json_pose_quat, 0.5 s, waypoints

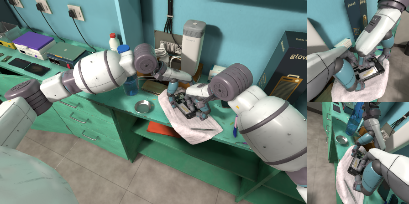R 694 -130 73, -8 -9 -99, 69 71 -12, 7, tips 24 36 133, 27 73 136, 9 54 87. L 744 -67 69, -21 -24 -95, -72 70 -1, 69, tips 22 -14 153, 30 -103 154, 6 -104 154. Camera 235 -148 671, 59 25 -77, 34 -94 -5
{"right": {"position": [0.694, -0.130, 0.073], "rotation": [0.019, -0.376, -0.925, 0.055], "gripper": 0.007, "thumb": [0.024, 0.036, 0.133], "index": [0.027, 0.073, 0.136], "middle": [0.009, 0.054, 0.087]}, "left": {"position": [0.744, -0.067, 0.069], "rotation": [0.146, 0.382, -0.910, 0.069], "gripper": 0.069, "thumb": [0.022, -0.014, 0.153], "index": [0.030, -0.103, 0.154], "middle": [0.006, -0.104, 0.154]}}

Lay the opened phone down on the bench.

{"right": {"position": [0.694, -0.130, 0.072], "rotation": [0.009, -0.377, -0.926, 0.031], "gripper": 0.004, "thumb": [0.024, 0.037, 0.132], "index": [0.027, 0.069, 0.134], "middle": [0.009, 0.054, 0.086]}, "left": {"rotation": [0.148, 0.380, -0.910, 0.070], "gripper": 0.054, "thumb": [0.025, -0.054, 0.145], "index": [0.030, -0.078, 0.151], "middle": [0.006, -0.089, 0.151]}}
